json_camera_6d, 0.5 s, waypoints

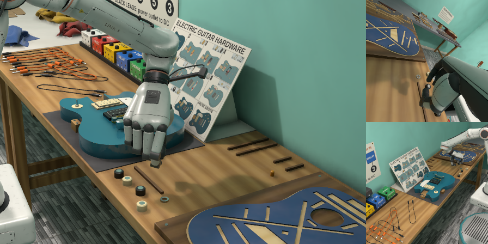R -61 101 1382, -3 93 36, -14 35 -93, 11, tips 24 44 154, 25 90 157, 9 62 105, -14 57 94, -30 55 85. Base. Camera 1520, 2 -91 -41
{"arm": {"position": [-0.061, 0.101, 1.382], "rotation": [0.990, 0.076, -0.116, -0.136, 0.354, -0.925], "gripper": 0.011, "thumb": [0.024, 0.044, 0.154], "index": [0.025, 0.090, 0.157], "middle": [0.009, 0.062, 0.105], "ring": [-0.014, 0.057, 0.094], "little": [-0.030, 0.055, 0.085]}, "base": [0.000, 0.000, 0.000]}

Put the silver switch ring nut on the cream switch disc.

{"arm": {"position": [-0.053, 0.167, 1.346], "rotation": [0.878, 0.212, -0.429, -0.475, 0.281, -0.834], "gripper": 0.010, "thumb": [0.024, 0.044, 0.155], "index": [0.025, 0.089, 0.157], "middle": [0.009, 0.061, 0.105], "ring": [-0.014, 0.057, 0.094], "little": [-0.030, 0.055, 0.084]}, "base": [0.000, 0.000, 0.000]}
